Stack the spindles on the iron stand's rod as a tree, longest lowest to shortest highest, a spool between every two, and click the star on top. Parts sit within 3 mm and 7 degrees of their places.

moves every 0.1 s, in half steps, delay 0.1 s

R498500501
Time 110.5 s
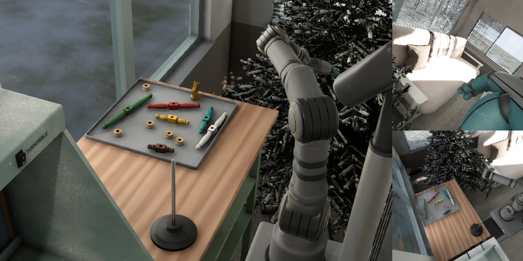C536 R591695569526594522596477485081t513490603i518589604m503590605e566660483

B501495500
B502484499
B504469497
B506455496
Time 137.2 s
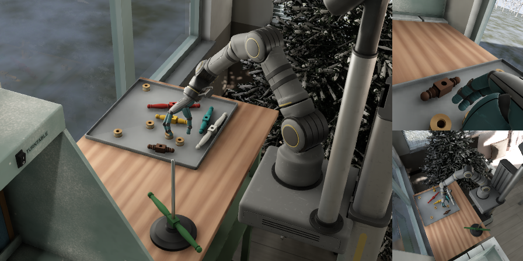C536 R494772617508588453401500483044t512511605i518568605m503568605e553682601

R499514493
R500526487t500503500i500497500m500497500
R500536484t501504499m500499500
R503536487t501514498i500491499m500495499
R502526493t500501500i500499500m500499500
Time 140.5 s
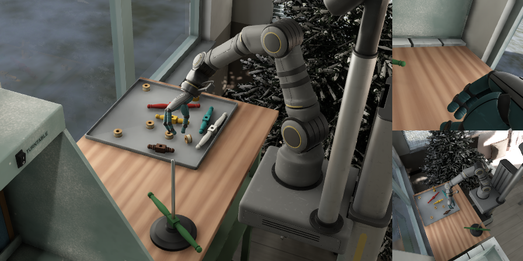C536 R494752593512588454403500475014t513526605i517553605m504553605e562667583

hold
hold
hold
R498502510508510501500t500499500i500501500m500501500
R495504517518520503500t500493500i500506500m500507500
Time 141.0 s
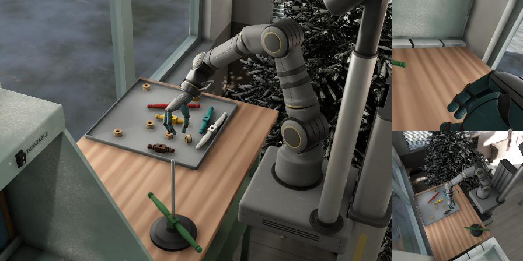C536 R494752593512588454403500475015t513525604i517553605m504553605e562667582

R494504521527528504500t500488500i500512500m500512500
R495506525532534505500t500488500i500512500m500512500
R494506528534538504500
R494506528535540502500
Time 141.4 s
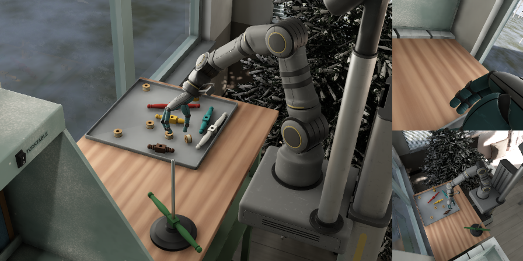C536 R493753596504594465401500490038t513514605i517565606m504565605e566664577

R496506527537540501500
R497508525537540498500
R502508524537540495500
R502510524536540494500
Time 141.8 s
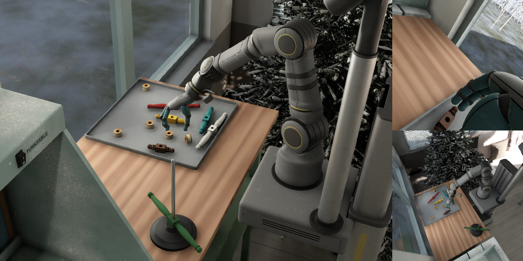C536 R492755601499599484401500511042t513512604i517567606m504567605e570662571

R501508520531536493500
R501506517526530494500
R501504514523526494500
R503504513522524495500
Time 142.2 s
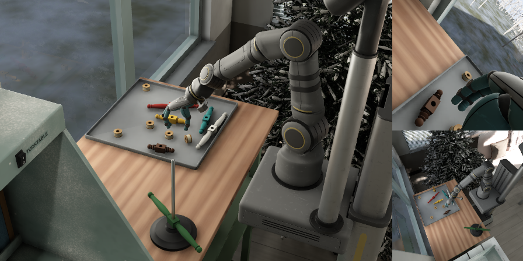C536 R493757604501600500405501530042t513512604i517567606m504567605e572661568

R502504512519522495500
R500504510516520495500
R500504510516520495500
R503504513519522492500
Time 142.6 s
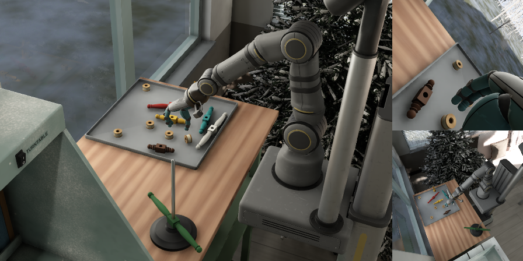C536 R494757606505599509409501541042t513512604i517567606m504567605e571661566

R504506517524528488500e476504483
R506506521529534485500
R508506522532538482500
R509506521532540482500
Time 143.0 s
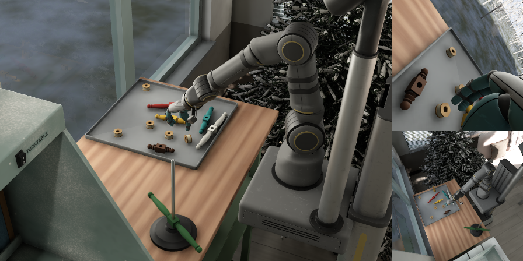C536 R495759608514597519416502554042t513512604i517567606m504567605e567662564

R512506521532542479500
R515510519530540476500
R517510517528540475500
R518512516524540473500
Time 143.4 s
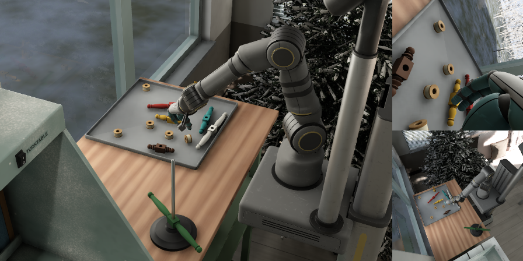C536 R498760612531590530429500571042t513512604i517567606m504567605e558665561

R519514518523540471500
R519518518520540471500
R519528520519540469500
R516538520516536472500
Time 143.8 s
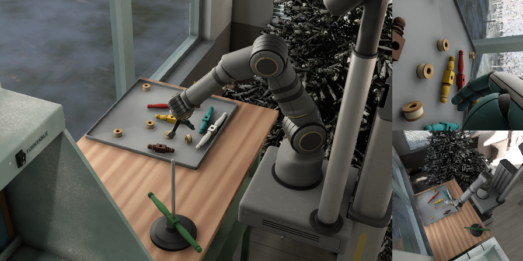C536 R501762614550580532446500584042t513512604i517567606m504567605e547670559

R508548519512528477500
R504546515507520484500
R502532512
hold
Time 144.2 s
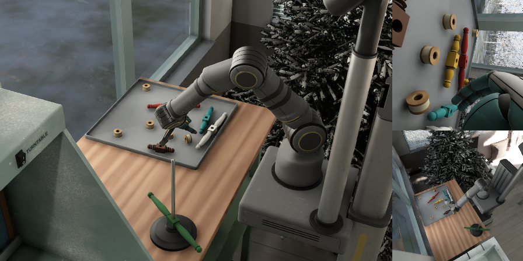C536 R503768617564571528460500592042t513512604i517567606m504567605e537678559

hold
hold
hold
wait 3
R500500503
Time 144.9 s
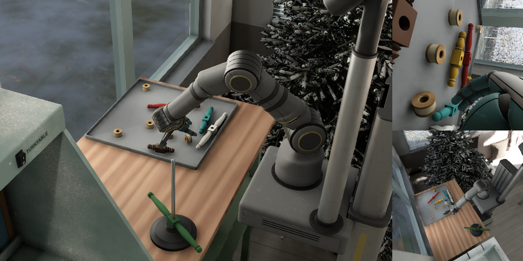C536 R503769617565571527461500592042t513512604i517567606m504567605e536679559

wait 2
R493512501
R489524499
R485536497
R487540497t500503500i500497500m500497500
R490538498t500507500i500496500m500498500
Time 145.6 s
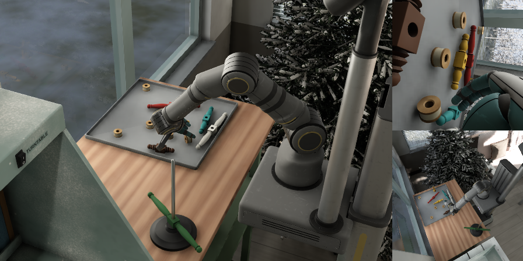C536 R502773617565571527461500592042t513512604i517567606m504567605e533682558

R493534498t500502500i500498500
R496524498m500499500
hold
hold
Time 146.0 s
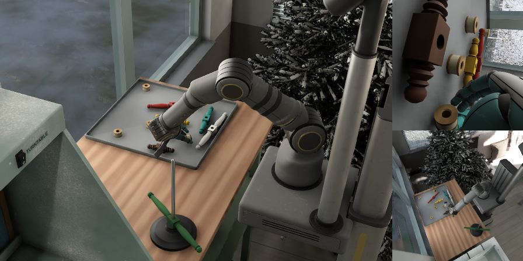C536 R500778617565571527461500592036t513515604i517564606m504565605e530685558

R501502502t500502500i500496500m500497500
Rt500508500i500491500m500492500
Rt500510500i500494500m500490500
Rt500504500i500494500m500495500
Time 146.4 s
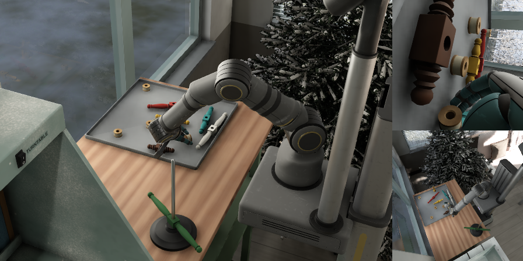C536 R501778617565571527461500592028t513519605i517559606m504559605e530685558

Ri500498500m499500500
Rt501511497i500491497m500497498
Rt502523493i500485495m500493497
Rt503529488i499481493m500490496
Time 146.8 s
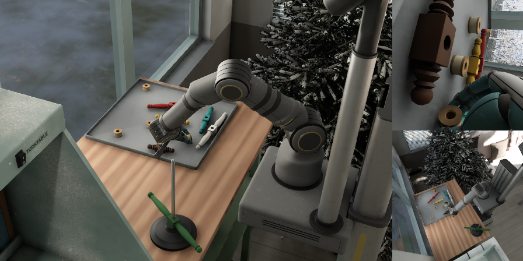C536 R501778617565571527461500592023t513521604i518556605m503557605e530685558

Rt502521493i499487496m500493498
Rt502518494
hold
hold
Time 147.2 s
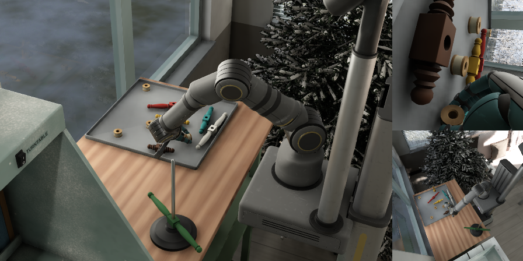C536 R501778617565571527461500592021t512523604i517556605m503557605e530685558

R498478501
R499452498501498502500
R499422483498492507500
R502404465493484513500
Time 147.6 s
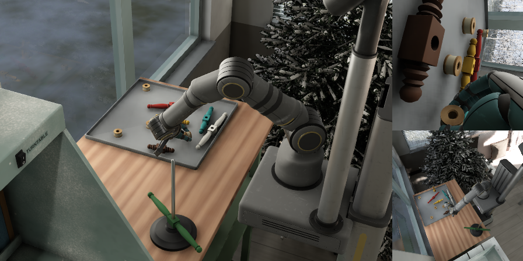C536 R500773616564571528460500592021t512522604i517556605m503557605e533682558

R500406443488476523500
R502418429484470528500t502521493i500486495m501493497
R501432419480468532500t502523492i500484494m501492497
R502438416477466532500t503526490i499482493m501491496
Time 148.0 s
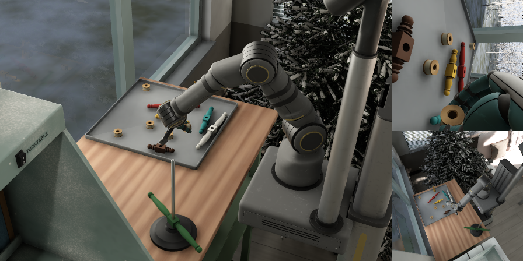C536 R500760606550581531447500585021t512523604i518555605m504556605e550669557

R500442415476466530500
R500442415473464530500
R500442415473464530500m500491497
R499442416471464528500
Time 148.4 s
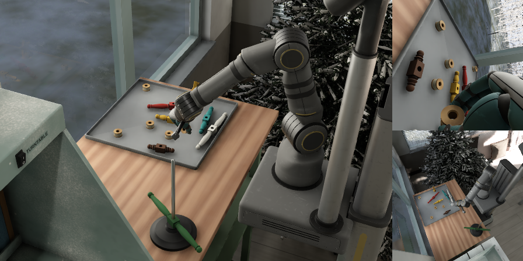C536 R499751593529592526432501573020t512523604i516555605m504556605e569661560

R499442416470464527500
R499444416468466524500t503524491i501484494m500492497
R499444416466464522500t502518494i501488496m500494498
R497442417466464522500t502520493i500487496
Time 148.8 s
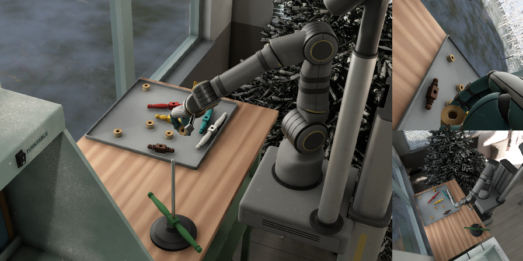C536 R498743579512598515419501559021t512522604i518555605m503556605e585660565

R497444420465464521500t502523492i499485495m501492497
R497442420464464519500t503525490i499484494
R497444420463466517500t503526490i499483494m501491497
R496444419461464516500t503523491i499485494m500492497
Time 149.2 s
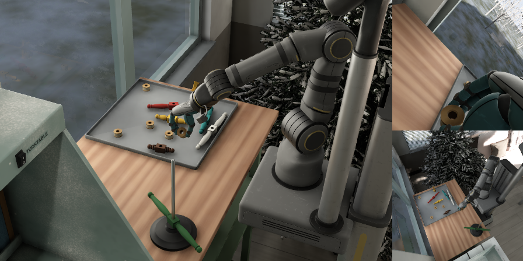C536 R498734566500600498409501542020t512523604i518555605m504556605e596662571

R496444419462464513500t503524491i499483494m500491497
R493444418460464512500t502522492i499485495m500492497e513516557
R493444418461464509500t502520493i499486495m500493497e499516560
R493446418459464507500t502518494i499488496
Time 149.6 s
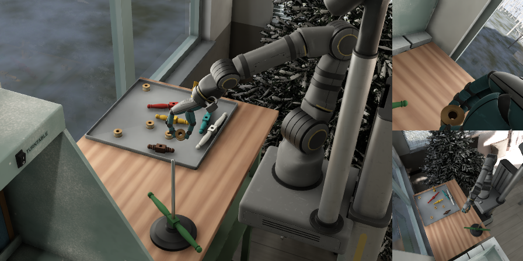C536 R497725552496597477403501524021t512523604i517555605m503556605e599665579

R494446420460464504500m501494498
R493446418458464503500
R493448418457464501500t502521493i500486496m501493498
R492450417459466500500t503524491i500484494m500492497
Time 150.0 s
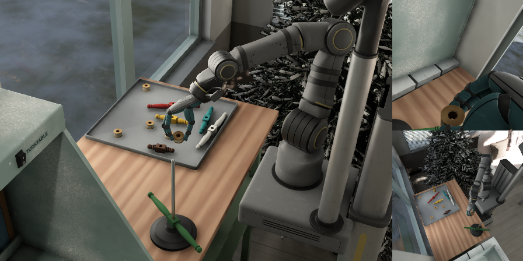C536 R496717538500590456400503504021t512523604i517555605m504557605e595667587

R489462411459466497500t503526489i500482493m500490496
R488474406461468496500t503526490e425510538
R491492412468472495500
R492504429476480496500
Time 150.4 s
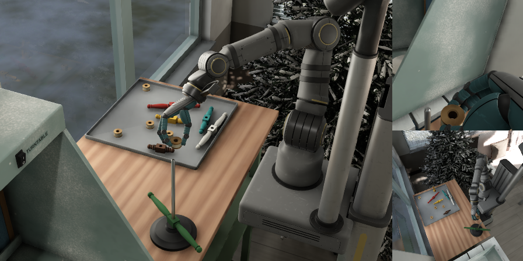C536 R495712524511579440401503486020t512523604i519555605m504556605e585668593

R496508454486488499500t503523492i498485495m500492497
Rt503518495i498488497m500494498
hold
Ri499488496
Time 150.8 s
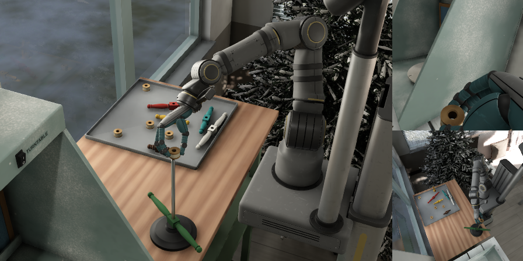C536 R494713518515575436402503481021t513522604i518555606m503556605e580669594

hold
Rt502517495
R498500501
R497504500
R497508500500500503500
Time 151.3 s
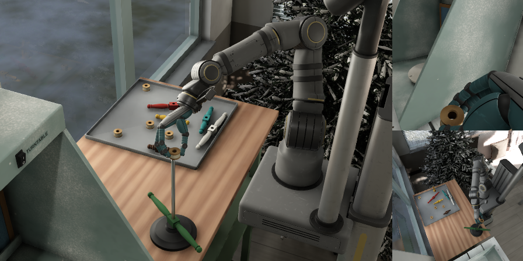C536 R494713518515575436402503481021t513522604i518555605m503556605e580669594

R496512498501500504500t502519494
R497514500502500506500
R497514500501500504500
R498516501
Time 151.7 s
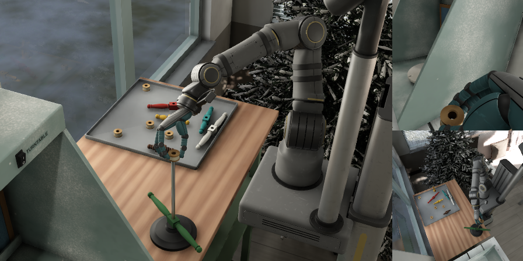C536 R494715517513576436402501481021t513522604i518555605m503556605e580669594

R498516501
R498512501
Rt502520493i499486495m501493497
Rt502519494i499487496m501494498
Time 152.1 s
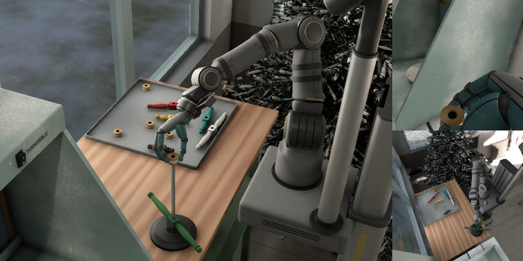C536 R494717517513576436402500481021t513522604i518555605m503556605e579669594

hold
hold
R500520503
R500544503
R500576503
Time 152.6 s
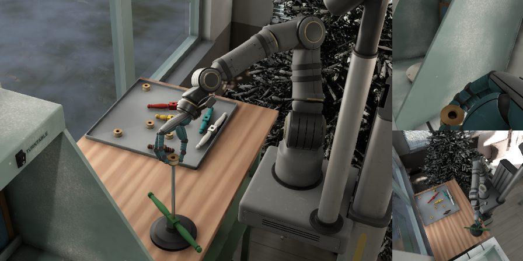C536 R494718517513576436402500481021t513522604i517555605m504557605e578669594

R500602503
R500622503
R500632503t502520493
R501636502t502523492i499484494m500492497
